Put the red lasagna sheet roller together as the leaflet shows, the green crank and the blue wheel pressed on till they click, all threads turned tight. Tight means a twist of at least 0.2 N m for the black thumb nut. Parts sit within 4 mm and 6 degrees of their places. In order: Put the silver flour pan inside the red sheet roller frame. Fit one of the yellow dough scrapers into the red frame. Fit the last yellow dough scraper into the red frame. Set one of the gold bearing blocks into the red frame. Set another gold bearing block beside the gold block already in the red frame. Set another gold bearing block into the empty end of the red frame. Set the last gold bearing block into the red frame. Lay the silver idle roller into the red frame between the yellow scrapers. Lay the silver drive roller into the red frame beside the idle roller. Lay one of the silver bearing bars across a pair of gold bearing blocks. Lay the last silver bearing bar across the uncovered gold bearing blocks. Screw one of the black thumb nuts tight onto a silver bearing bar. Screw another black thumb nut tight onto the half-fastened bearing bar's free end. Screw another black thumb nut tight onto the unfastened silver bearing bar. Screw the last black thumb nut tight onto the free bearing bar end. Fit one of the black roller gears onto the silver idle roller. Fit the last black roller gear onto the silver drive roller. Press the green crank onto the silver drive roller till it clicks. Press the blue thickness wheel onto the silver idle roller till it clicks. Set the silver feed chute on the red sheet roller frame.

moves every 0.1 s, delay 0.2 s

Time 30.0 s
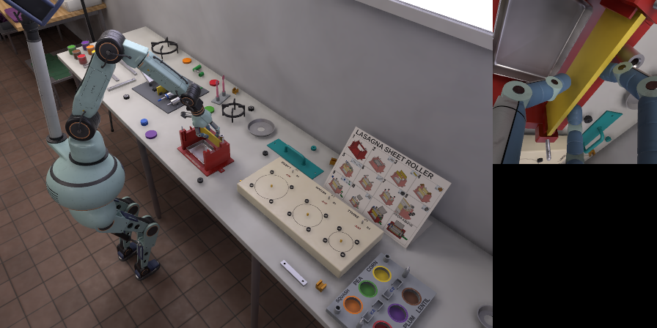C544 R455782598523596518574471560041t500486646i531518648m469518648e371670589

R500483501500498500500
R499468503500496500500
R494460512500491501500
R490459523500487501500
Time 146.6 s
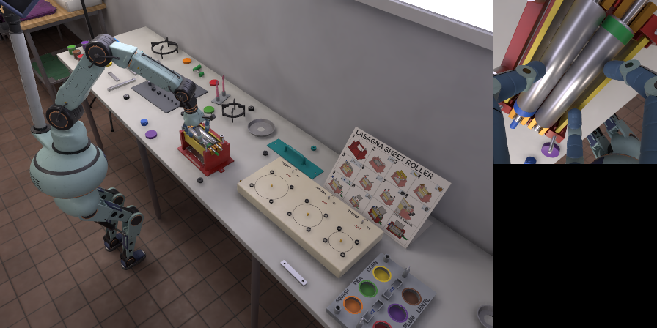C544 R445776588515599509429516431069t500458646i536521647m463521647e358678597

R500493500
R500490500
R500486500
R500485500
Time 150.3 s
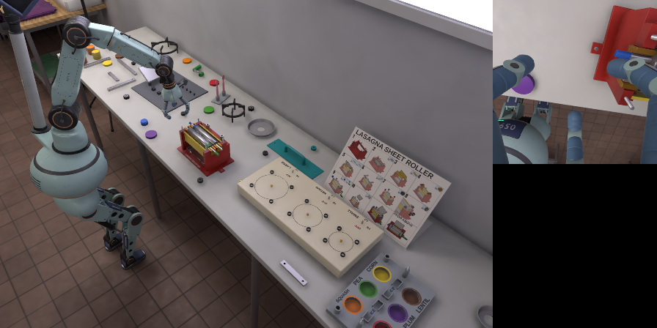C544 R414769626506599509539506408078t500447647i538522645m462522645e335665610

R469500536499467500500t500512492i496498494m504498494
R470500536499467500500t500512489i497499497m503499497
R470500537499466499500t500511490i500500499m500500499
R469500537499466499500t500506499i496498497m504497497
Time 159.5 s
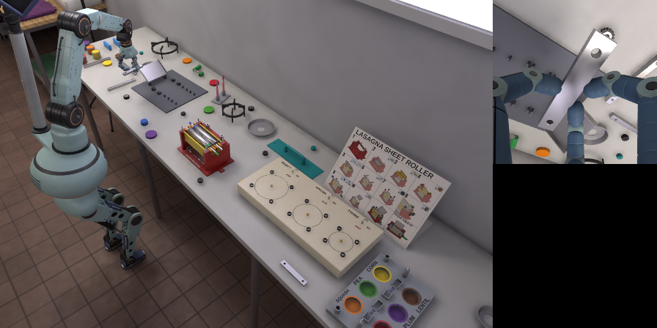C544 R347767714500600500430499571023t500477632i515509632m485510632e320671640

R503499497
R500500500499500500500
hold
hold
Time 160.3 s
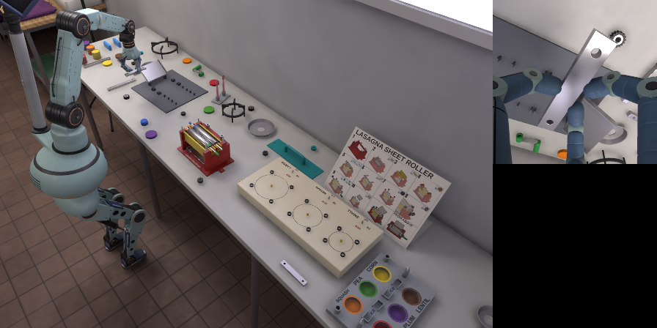C544 R350766710500600500437500578023t500477632i515509632m485510632e321669636

B499488500
B499485500
B499483500
B498481500
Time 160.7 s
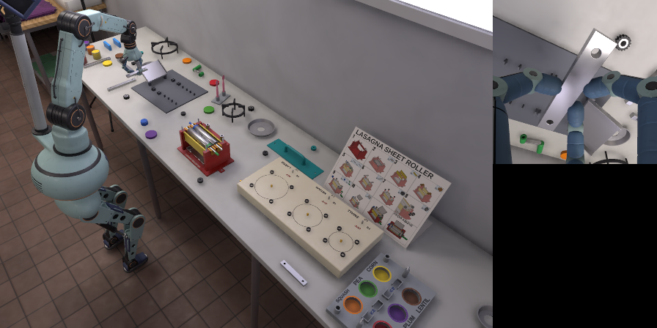C544 R353766707500600500437500578023t500477632i515509632m485510632e324669633

B498479500
B498476500
B498474500
B497472500
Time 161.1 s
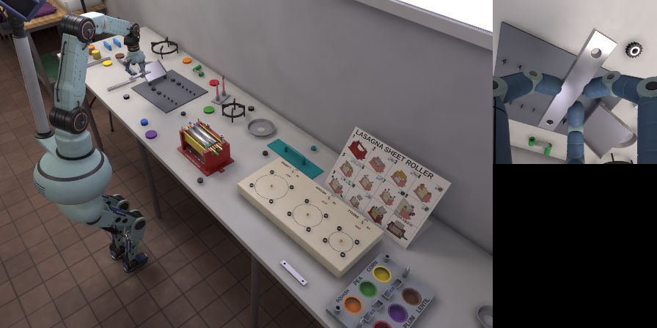C544 R359766700500600500437500577023t500477632i515509632m485510632e329669626

B497470500
B497469500
B497467500
B497466501
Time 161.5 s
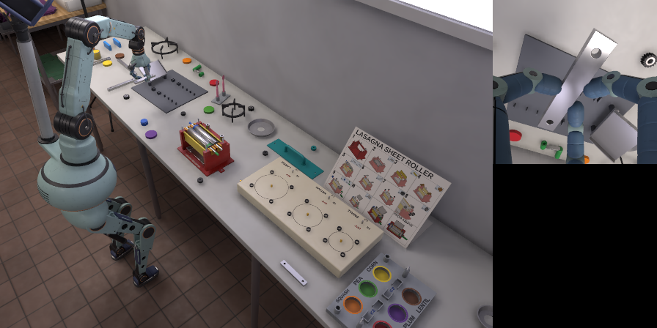C544 R367766690500600500437500577023t500477632i515509632m485510632e337669617

B497464501
B497463500
B497462500
B497462500
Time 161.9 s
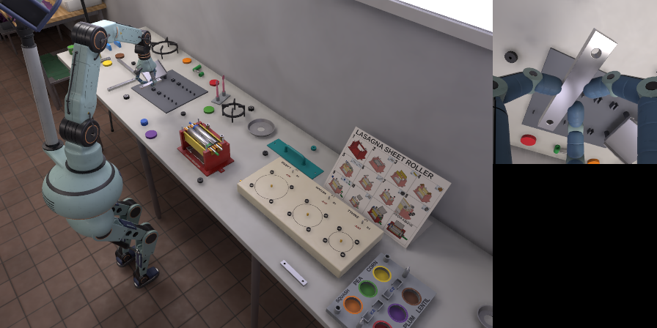C544 R377766678500600500437500577023t500477632i515509632m485510632e346669605

B497461500
B496460500
B496461500
B496461500
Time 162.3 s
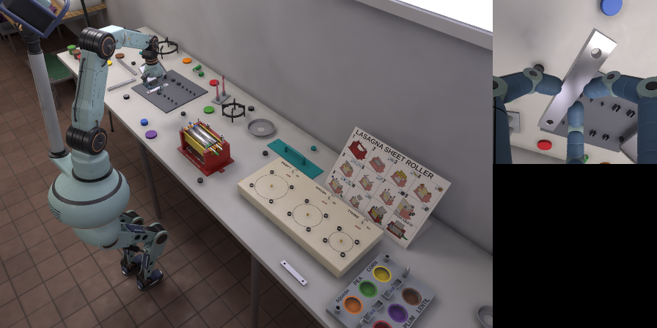C544 R388766665500600500437500577023t500477632i515509632m485510632e357669592

B497461500
B497461500
B497462500
B497462500
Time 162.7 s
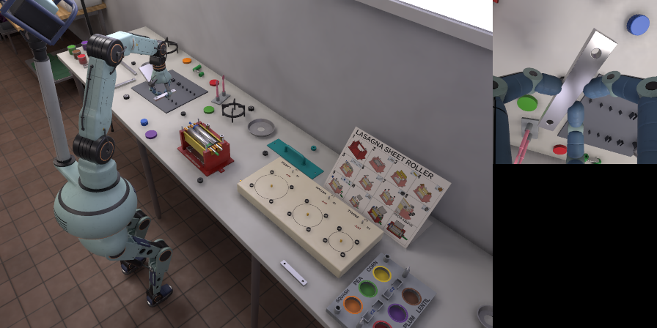C544 R399766651500600500437500577023t500477632i515509632m485510632e369669579

B497462500
B496464500
B497466501
B497468501
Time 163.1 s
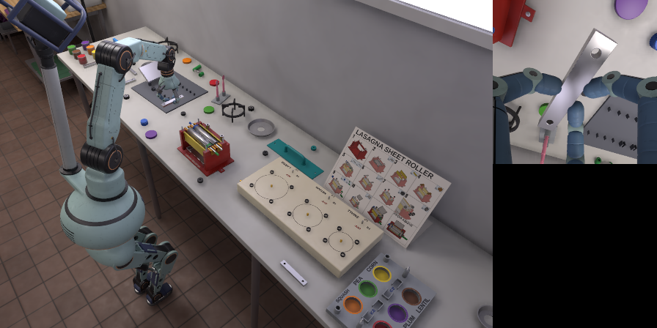C544 R410766639500600500437500577023t500477632i515509632m485510632e379669566

B497469500
B497470500
B498472500
B498474500
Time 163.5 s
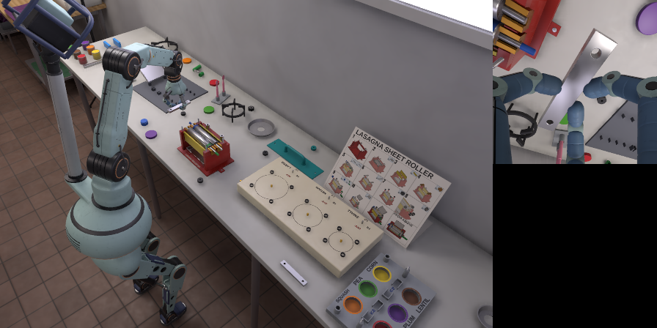C544 R419766628500600500437500577023t500477632i515509632m485510632e389669555

R500500501 B498476500
B498478500
B498481500
B498483500
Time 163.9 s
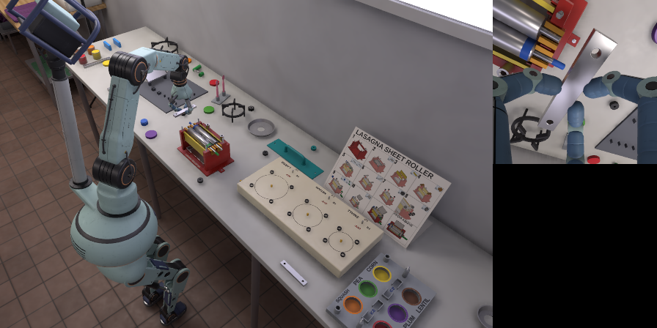C544 R426766619500600500437500577023t500477632i515509632m485510632e396669546

B499486500
B499489500
B499491500
B500493500
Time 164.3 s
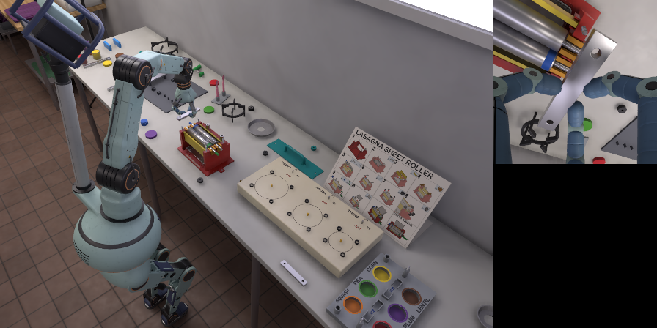C544 R430766614500600500437500577023t500477632i515509632m485510632e401669540

hold
hold
hold
hold
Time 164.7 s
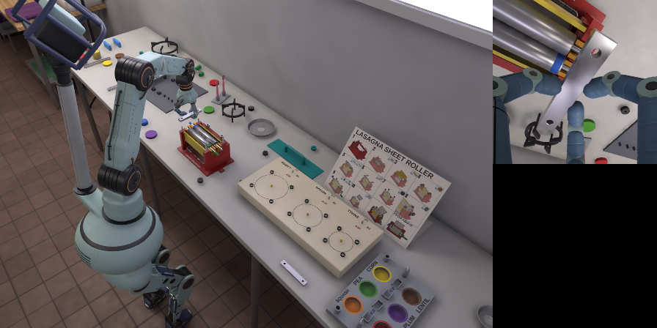C544 R432766612500600500437500577023t500477632i515509632m485510632e403669538

hold
hold
hold
R499509500501501501500
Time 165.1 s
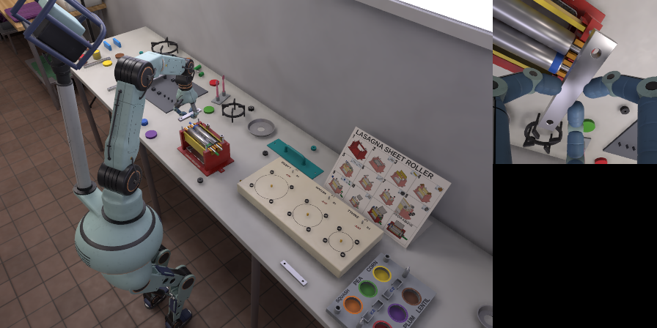C544 R432766612500600500437500577023t500477632i515509632m485510632e403669538

R498518499501502502500
R498518499501502501500
R499513500501501501500t500506497m499496499
R499509500
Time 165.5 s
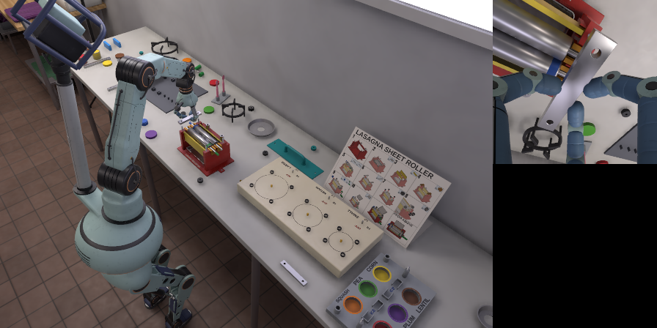C544 R431771612499600501438498578023t500477632i515509632m485510632e404670539

R500506500
R500505500
R500506500
R500509499
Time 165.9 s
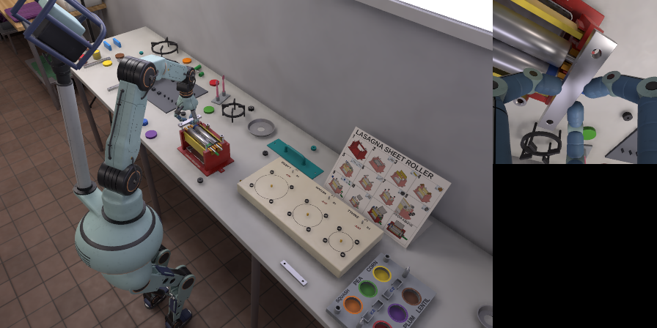C544 R431775612498600502438497579023t500477632i515509632m485510632e404670540

R500511499
R500511500
R500508500
R500504500
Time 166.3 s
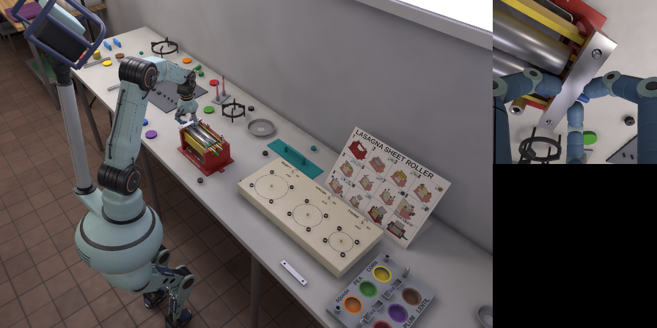C544 R431779612498600502438497579023t500477632i515509632m485510632e405671542

hold
hold
Rt500503499i499498499m500498500
Rt500501500i499500500m501500500
Rt500498500i502501500m498501500
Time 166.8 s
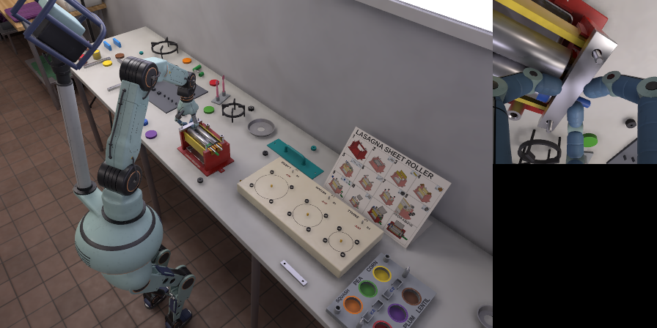C544 R431781612498600502438497579023t500478632i515509632m485510632e405672543

Rt500495500i504502500m496502500
Rt500492501i509504500m491504500
Rt500494500i508504500
Rt500495501i506502501
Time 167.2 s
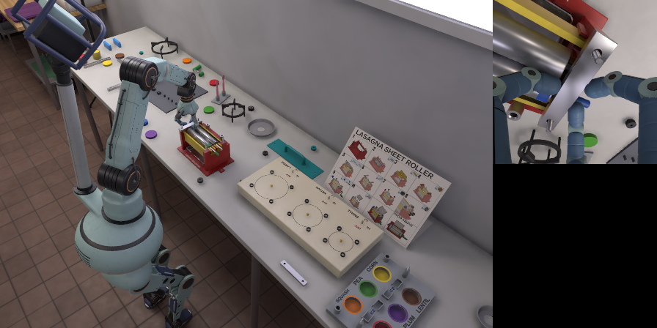C544 R431781612498600502438497579027t500475632i516511632m483511632e405672543

hold
hold
R500501500t500499500
hold
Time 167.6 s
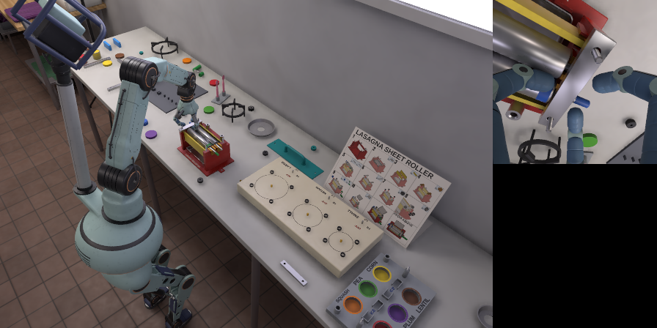C544 R431781612498600502438497579042t500469633i524514633m476515632e405672543

Rt500500501
Rt500501501
R501492499500501500500t500497502i503502500m497501501
R502477497500502500500
R509472487500504500500t500499500
R519479470500507500500t500502499
